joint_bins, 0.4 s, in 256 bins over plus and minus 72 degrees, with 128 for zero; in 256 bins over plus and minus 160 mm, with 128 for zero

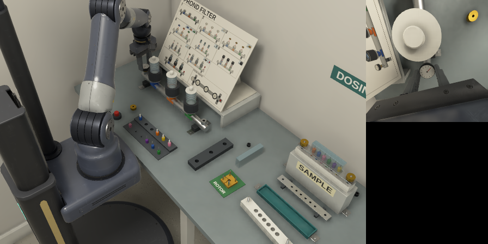R joints -39 46 74 0 61 120, 460 328 887, 0 -1 -100, -99 -17 0, 39. Torso joints 472. Base. Camera -233 -850 1892, 43 57 -70, 79 -61 -1

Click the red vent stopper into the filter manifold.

128 127 128 128 128 128 114 128 128 128 128
